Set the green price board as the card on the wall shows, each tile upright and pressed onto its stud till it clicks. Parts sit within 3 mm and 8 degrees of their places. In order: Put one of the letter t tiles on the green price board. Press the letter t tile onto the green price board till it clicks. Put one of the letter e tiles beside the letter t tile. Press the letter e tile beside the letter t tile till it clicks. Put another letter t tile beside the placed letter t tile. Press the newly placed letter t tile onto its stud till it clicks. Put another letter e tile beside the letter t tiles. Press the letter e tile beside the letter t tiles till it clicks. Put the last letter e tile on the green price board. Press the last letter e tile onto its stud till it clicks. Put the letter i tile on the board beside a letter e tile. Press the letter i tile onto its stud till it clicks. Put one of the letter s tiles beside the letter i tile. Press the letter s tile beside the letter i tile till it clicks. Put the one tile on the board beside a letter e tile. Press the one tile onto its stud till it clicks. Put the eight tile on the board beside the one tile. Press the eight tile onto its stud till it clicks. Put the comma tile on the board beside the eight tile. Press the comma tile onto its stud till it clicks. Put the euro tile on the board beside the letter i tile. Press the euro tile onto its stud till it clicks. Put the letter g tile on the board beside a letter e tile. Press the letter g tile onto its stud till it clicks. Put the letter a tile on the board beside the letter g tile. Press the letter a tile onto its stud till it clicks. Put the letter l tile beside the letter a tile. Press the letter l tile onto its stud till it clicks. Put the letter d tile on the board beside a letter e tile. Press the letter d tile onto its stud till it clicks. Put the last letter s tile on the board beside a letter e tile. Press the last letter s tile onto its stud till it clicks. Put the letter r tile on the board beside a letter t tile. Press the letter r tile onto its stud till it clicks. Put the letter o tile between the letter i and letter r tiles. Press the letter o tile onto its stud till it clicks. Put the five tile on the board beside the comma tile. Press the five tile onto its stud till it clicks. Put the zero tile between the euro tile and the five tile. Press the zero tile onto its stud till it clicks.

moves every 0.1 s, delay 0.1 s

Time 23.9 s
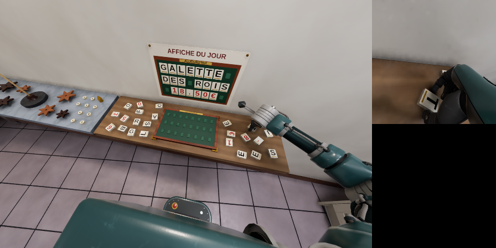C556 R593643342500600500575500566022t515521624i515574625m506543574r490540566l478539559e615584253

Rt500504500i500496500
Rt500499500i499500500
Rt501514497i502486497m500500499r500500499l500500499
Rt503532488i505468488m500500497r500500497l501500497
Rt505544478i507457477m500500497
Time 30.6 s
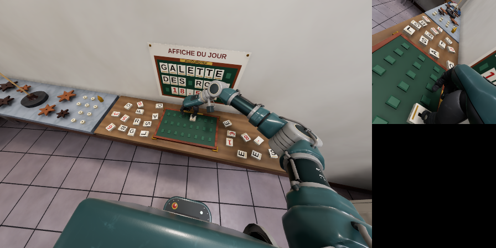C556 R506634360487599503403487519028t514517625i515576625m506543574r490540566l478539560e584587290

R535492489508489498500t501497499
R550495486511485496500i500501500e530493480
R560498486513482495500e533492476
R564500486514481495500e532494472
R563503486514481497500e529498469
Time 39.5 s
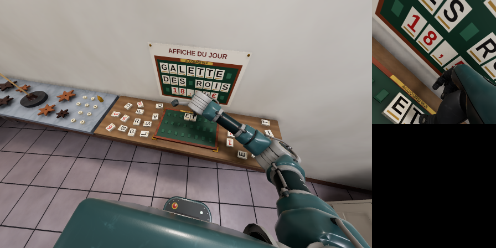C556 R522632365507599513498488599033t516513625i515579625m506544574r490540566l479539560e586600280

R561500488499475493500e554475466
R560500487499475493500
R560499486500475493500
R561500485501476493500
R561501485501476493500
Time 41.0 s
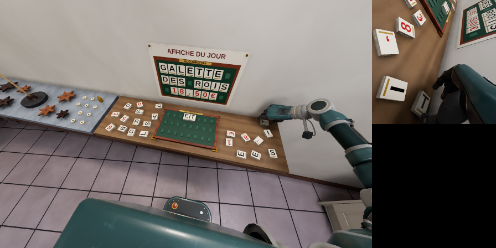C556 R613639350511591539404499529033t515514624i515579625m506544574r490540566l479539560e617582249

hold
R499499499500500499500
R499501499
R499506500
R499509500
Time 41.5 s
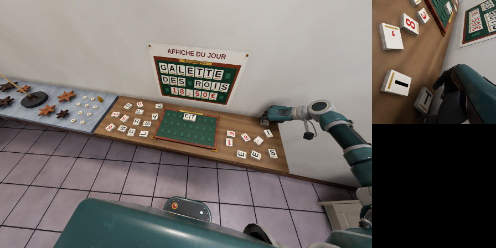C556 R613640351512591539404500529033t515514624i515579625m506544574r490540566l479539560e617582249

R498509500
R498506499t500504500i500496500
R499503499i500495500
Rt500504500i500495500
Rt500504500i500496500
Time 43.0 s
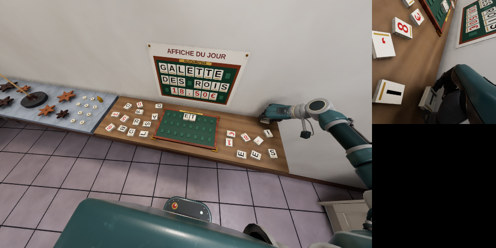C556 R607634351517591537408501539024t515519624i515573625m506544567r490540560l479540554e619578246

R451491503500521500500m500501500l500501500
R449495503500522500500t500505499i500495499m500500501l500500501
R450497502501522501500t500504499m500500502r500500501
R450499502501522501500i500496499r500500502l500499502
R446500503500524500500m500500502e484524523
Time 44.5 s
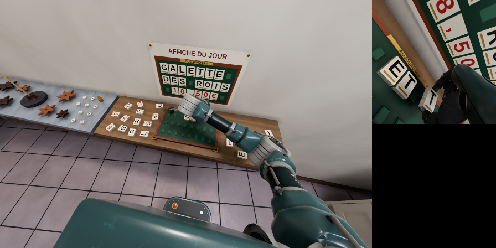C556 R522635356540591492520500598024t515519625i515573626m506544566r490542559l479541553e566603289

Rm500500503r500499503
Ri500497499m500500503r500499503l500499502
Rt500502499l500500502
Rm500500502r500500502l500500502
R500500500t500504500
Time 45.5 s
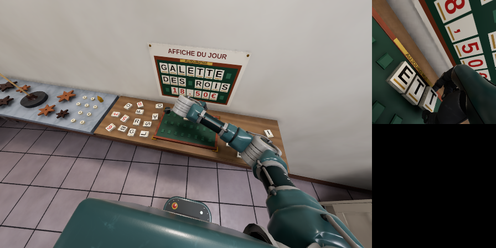C556 R522639356540591491522500598024t515520624i515573625m507544568r490541561l478540555e564605289

R499505499t500502500i500498500m500500501r500500501l501500500
R499503499500501501500t501500500i500501500l500499501
Rt501499500i501502500
R499500499500500500500t500498500i500502500
Rt500498500i500502500
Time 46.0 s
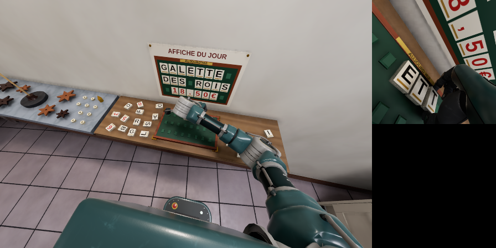C556 R522640356540591491522500597026t515518624i515574625m507544569r490541562l478539556e564605289

R499499499i500503500
R499492499t500497500i500505500
R499485500m500500501r500500501
R500486503503499504500m500500503r500500502l501500502
R502491505506499510500t501499500m500500504
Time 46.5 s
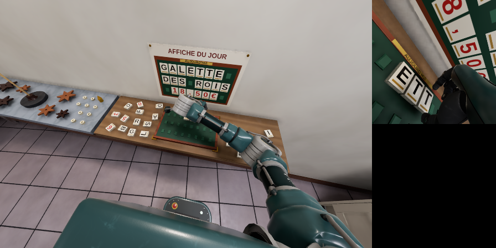C556 R522636357538592493522499598032t514514624i515579625m506544571r490541563l478539556e566604289

R505495509510498517500r500500502
R506496513514498522500r500500502l500500502e528509479
R505498511513499520500m500500501
R503500508509499515500
R500506504505499508500
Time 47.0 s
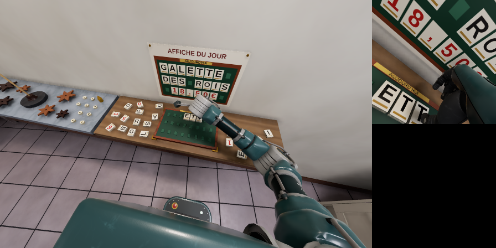C556 R523634364506599513521486597033t515514624i515579625m506544574r490541565l479539559e576608280

R499512500502500503500
R499515498
R500521498
R501521499
R501521499
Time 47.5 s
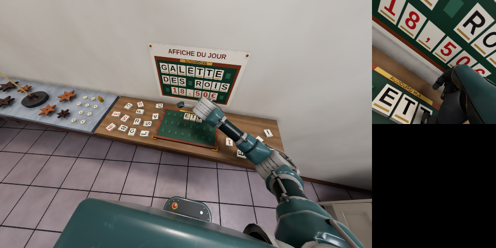C555 R523636365502599515522485597031t514516623i515579625m506544574r490541565l479539559e577610280

Rt502498502
Rt502497502
R501518500
R501506501t503496502
R502491501501500498500t503495502
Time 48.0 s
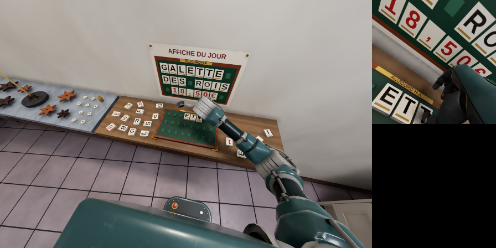C556 R523636365502599513522487597030t514517624i515579625m506544574r490541565l479539559e577610279

R507487494501495499500t503495502
R513488482501488499500t500499500e530491485
R523493467499479499500t499502499e548487471
R531496457498471500500e559481458
R535499454497468500500
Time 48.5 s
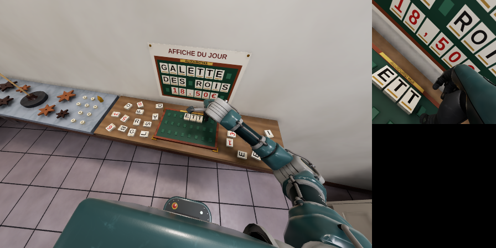C556 R533632352500599512492488599033t516514625i515579625m506544574r490541565l479539559e595604267

R536499454496467499500
R535500454496466499500t499500500
R535499454496466499500
R535500453496466499500
R535500454497466498500
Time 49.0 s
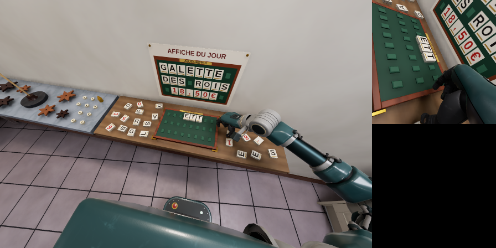C556 R552632326497600504435495576033t515514624i515579625m506544574r490541565l479539559e618584241

R535504454497467498500
R533508456497468498500
R527514464498473499500
R519518474499480499500
R510513486499489499500
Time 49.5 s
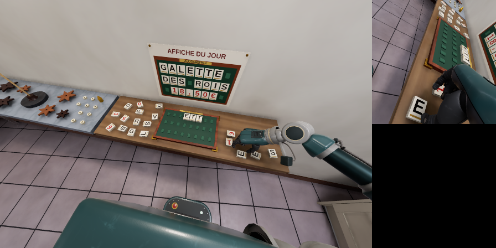C556 R567638306500600501406499535033t515514624i515579625m506544574r490541565l479539559e623574228

R502505495
hold
hold
R499504500
R499510501
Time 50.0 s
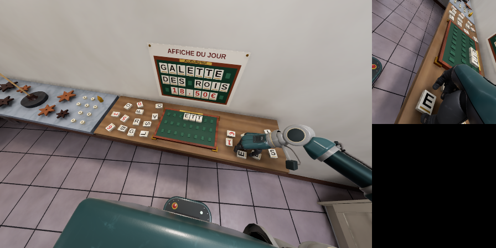C556 R568640305500600500405500532033t515514624i515579625m506544574r490541565l479539559e623574227

R499511500
R499508500t500503500i500497500
R499504499t500505500i500495500
Ri500495500
Rt500504500i500495500
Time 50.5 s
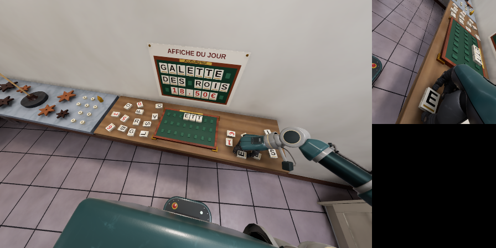C556 R568643305500600500405500532027t515518624i515576625m506544574r490541565l479539559e622576228

Rt501512498i502488498m500500499l500500499
Rt502528493i503473493m500500497r500500497l500500497
R499498500t503536487i505465487l501500497
R499491500t503530490i504470490m500500497r500500497
R498482501500501500500t502526493i504475493m500500497r500500497l501501498
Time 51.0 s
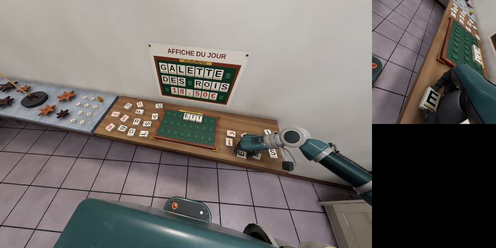C556 R568642305500600500405500532021t515522624i514572625m507544571r490541563l479539556e622575228

R493478506500507500500t501519496i503481496m500500497l501501498
R486478514500514500500t500514497i502486497m500500497r500500497l500500498
R478483525500522499500t500510498i501490498m500500497l500500498
R471489534500528499500t500507499i501492499m500500497r499501497l500500498
R467494537500532500500t500505499i501494499m500500497l500501498
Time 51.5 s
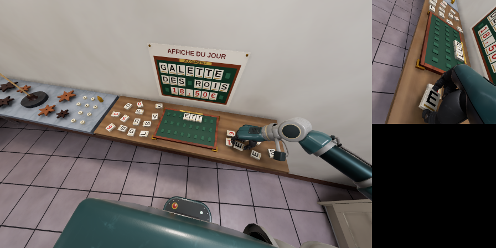C556 R560632316501600500419501559023t515521624i515573625m507544566r490541559l479540553e621577234

R467497537500534500500t500504499i501495499m500501499l500501499
R467499537501534500500i501496500m500500501r500501501l500500501
R468499538501533499500t501506499i501495499m500500503r500500502l500500502
R468500538501534499500t501510499i501491499m500500502
R468501538501534499500t501514498i501487498m500500499r500500499l500500499
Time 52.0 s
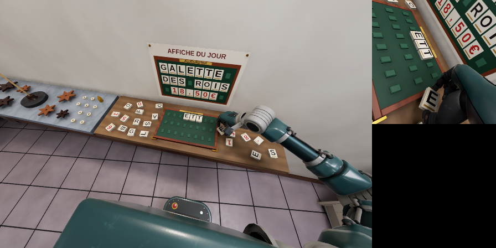C556 R544632336500600499469501595023t515520624i515573625m507544567r490542559l478541554e609593256

R468503538501534499500t501515497i501486497m500500497r500501498l500501498
R469505536501532499500t501512498i501488498r500501498e452521544
R474508527501526499500t501508499i501491499m500501498r500501498e459514534
R482509518500518499500t500506499i501493499
R491506508500509500500t500504499i501495499m500500501r500500501
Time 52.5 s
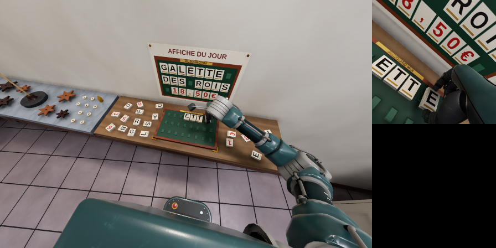C556 R530635353500600500520500598024t515521624i515573626m507545563r490543556l478542552e588603276

R497502502t500503499i501496499m500499503r500499502l501499502
Ri500497500m500499504r500499503
R499500499500500499500t500505499i500496499m500499504r500499503l501499503
Rt501510499i501491499m500500501r500500501l500499501
Rt501512499i502488498m500501498r500501499l500500499
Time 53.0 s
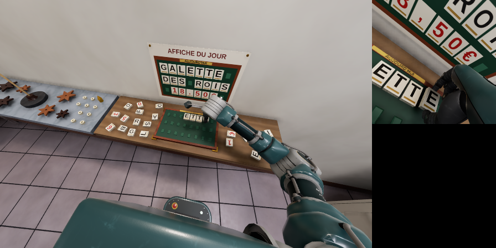C556 R530635354500600500522500597023t515520624i515573625m507544568r490541560l479540555e586604277

Rt501513498i502487498m500500497r500501497l500501498
Rt501510498i501490498m500500497l501501498
R500502499t500506499i500494499
R500507500t500504499i500495499m500501500
R500510500t500504499i500496499m500500502r500500501l500500501
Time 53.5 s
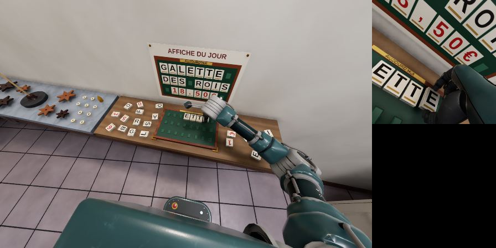C556 R530637354501600500522500597024t515520624i515573625m507544564r490542557l479541552e587604276

R499509499t501503500i501497500m500500503r500499502l500499502
R498506499t500502500i500498500m500500501r500500501l500500501
R499503499t500501500i500499500m500500498r500500499l500500499
Rt500499500i500501500
Rt500499500i500502500
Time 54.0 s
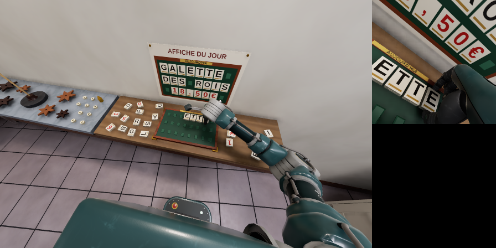C556 R530640354500600500522500598026t515519625i515575626m507544564r490542558l478541552e586605275

Rt500498500i500502500
Rt500498500i500502500
Rt500498500i500503500
hold
R499495499t500497500i500504500m500500502r500500501l501500501
R499487499i500504500m500499506r500498503l500500503
R499484504502499500500i500502500m500500506r500497504l500499503
R501489511506499499500i500499500m500500506r500499505
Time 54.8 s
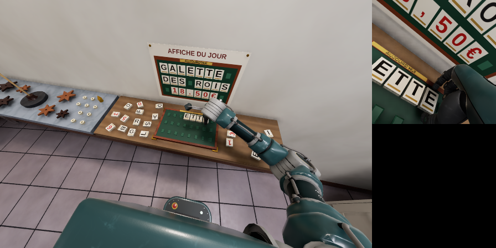C556 R530637354500600500522500598032t515515625i515581626m507543568r490540560l478541554e587604276

R502494515509500498500m500500504r500500504l500500502
R503497516510500498500r500501503l500500502
R502502512508500498500m500500502r500500502
R501510505l500500502
R499514499501500500500r500500501l501499502
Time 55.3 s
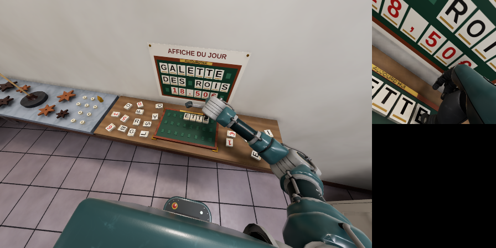C556 R532635362504599514521485597032t515514624i515579626m507543574r490540565l478540557e586605276

R499519497l501499502e501504495
R499522498
Rt502499501
Rt503498501
Rt504497502
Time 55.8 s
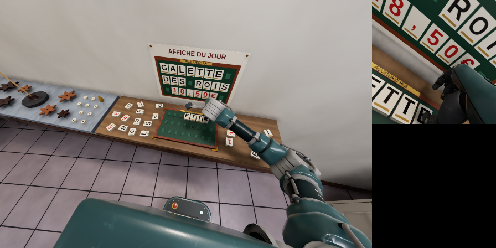C555 R532636363502599514521486597030t513517623i515579626m507543574r490540566l479539559e587605278

Rt504496502
R501511500
R501496501t505495502
R505488497501498499500
R512487487501492500500t502498500
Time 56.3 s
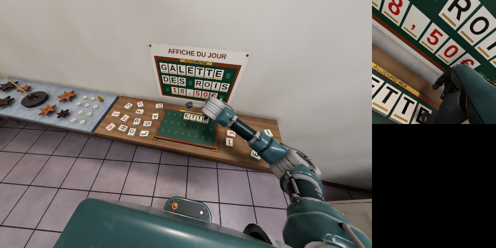C556 R532635362503599513521487597033t517513625i515579626m507544574r490540566l479539559e588603276

R522491473500485500500t498501499
R533495461499478500500t498502499e551479457
R540498456497474500500e556469447
R542500454496472500500t499501500e550462444
R541499454496471500500
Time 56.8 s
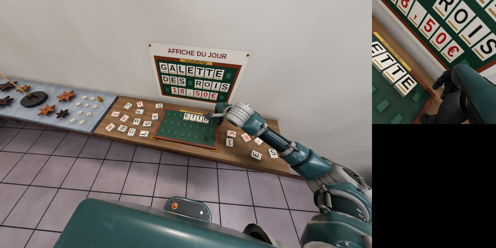C556 R548632345499599510485490598033t516514624i515579626m507544574r490540566l479539559e612591253

R541499454496471499500
R541500455496472499500
R541500455497472499500
R542502455497472499500
R542506455497472499500
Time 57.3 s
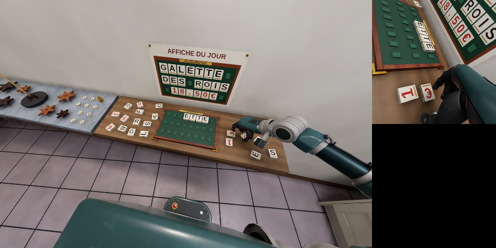C556 R570632320498600503437496578032t515514625i515579626m507544574r490540566l479539559e624569227

R535510461498475499500
R526516471498481499500
R515516482498488499500
R506508492
R501502498
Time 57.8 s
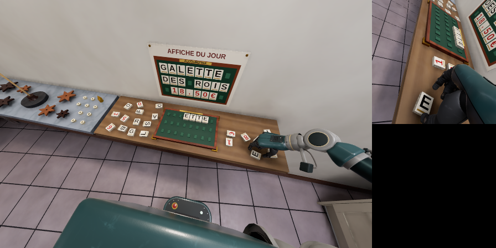C556 R585639304500600500415500552032t515514625i515579626m507544574r490540566l479539559e624564219

hold
hold
hold
R498504499
R498509500501499500500
R498510500
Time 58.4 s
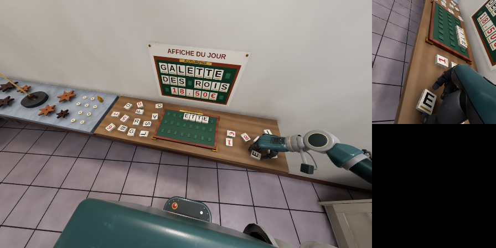C556 R585641304500600500414500551032t515514625i515579626m507544574r490540566l479539559e624565220

R499508499t500503500i500497500
R499505499t500505500i500495500
Ri500494500
Rt500501500i500498500
Rt501512498i502487498m500500498r500500499l500500499
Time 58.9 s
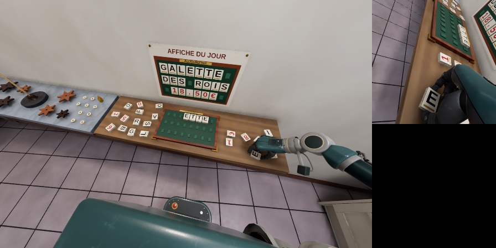C556 R585643304500600500414500551026t515519625i515575626m507543574r490540566l479539559e624566220

Rt502523494i503477494m500500497r500500497l500500497
R499498499t502527493i503473492m500500497
R499491499t501521495i502478494m500500497r500500497l501501497
R497482500500501500500t500517496i502482495m500500497r500500497
R487477505500504500500t500512497i502487497m500500497l501501498
R474477510500508499500t501509498i502491498m500500497r500500497l500500498
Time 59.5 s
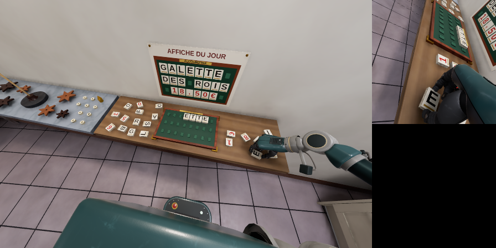C556 R584638304500600500415500553022t515521624i515572625m507544569r491540561l479540555e624564220

R458482518500514499500t500507499i501494499m500500497l500500498
R445489523500519500500t501506499i501495499m500500497r499501498l500500498
R439495525500521500500t501510499i501491499m500500497r499501498l500501498
R438498526500521500500t501513498i501488498m500501498
R439498526501522500500t501514497i502486497m500501498r500501498l500501499e482535550
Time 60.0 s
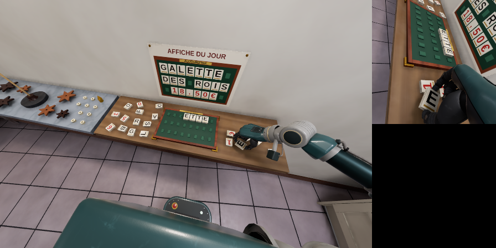C556 R559632316501600499434501575023t515520624i515573625m507544564r490541558l479541552e621577236

R439498526501522500500t501511498i502488498
R439499526501522500500t500508499i501491499r500501499l500501499
R439500526501522500500t500507499i500492499r500502499
R439499526501522500500t500506499i500493499
R439499526501522500500t500505499i500495499m500500501r500501501l500499501e439528555
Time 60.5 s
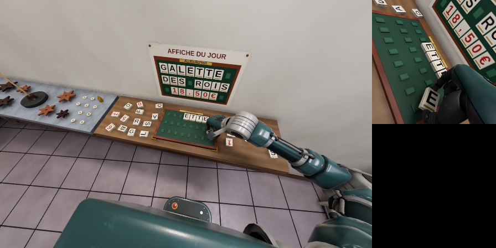C556 R526632330500600500469500595024t515520624i515573626m507545563r490542556l478542551e600598266

R438500526500521500500t500503499i500496499m500500502r500499502l501499502e434520551
R438501525500521500500t500503500i500498500m500499503r500499503l501499503e429514545
R439502525501521499500t501504500i501496500m500499504r500499503
R442504524501520499500t501509499i501492499m500500502r500500501
R453507518501516500500t501508499m500501499r500500499l500500499
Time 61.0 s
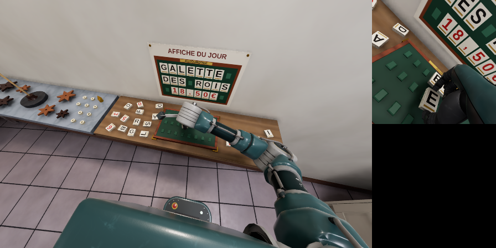C556 R494633345500600500509500600024t515520624i515573626m507544567r490542559l479541554e562605289

R467509512501511500500t500505499i501494499
R484507506t500504499i501496499m500500499
R495503501500501500500t500503499i501497499m500499501r500500501l500500501
Rt500502500i500498500m500499502r500500502l500500502
Rt500507499i500494499m500500502
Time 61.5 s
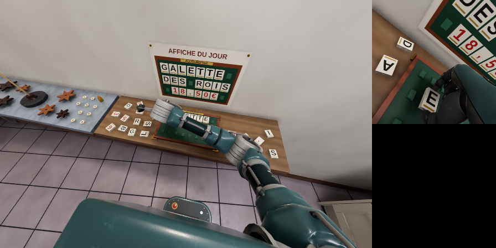C556 R483636350501600500522500597024t515519624i515573625m507544566r490542559l478541553e551606291

R500500499t501512498i501488498m500500501r499500500
R500504499t501516497i502485497m500501498r499500498l500500498
R500509499t501513498i502488498m500500497l500501498
R500510499t501511498i501489498m500500497r500501497l501501498
R500508499t500508499i500492499r500501499l500500499e503500499
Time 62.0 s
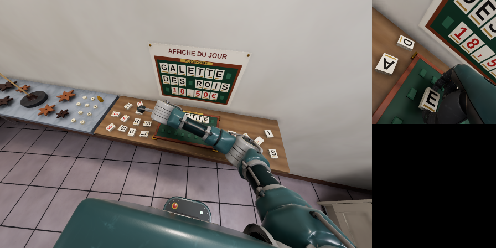C556 R483638350500600500522500598023t515521624i516573625m507544565r490542558l478541553e552607290

R500504499t500503500i500497500m500500501r500500501l500499500
Rt500499500i501500500l500499501
Rt500499500i501501500
Rt500498500i500502500
Rt500498500i500502500
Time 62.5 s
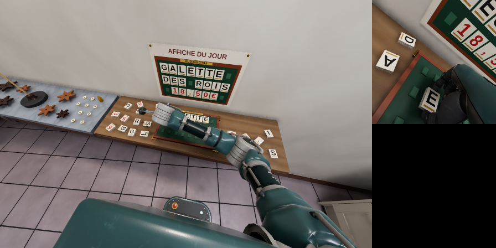C556 R483640350500600500522500598027t515518624i516575626m507544566r490542559l478540553e552607291

hold
Ri500501500m500500503r500500502l500500502
R500499499t500499500i500502500m500499506l501499504
R500492499t500497500i500503500m500500506l501499504
R499485500501500500500m500500505r500500502l501499504
R500486506504500499500l500500502
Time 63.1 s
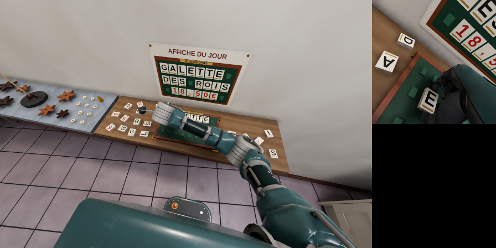C556 R483637350500600500522500598031t515515624i516578626m507544572r490542561l479539558e552606291

R502491513508500498500r500500502l500500502
R504496516510500498500r500500502
R504499515509500498500
R502506508506500499500r500500501
R500512502r500499501
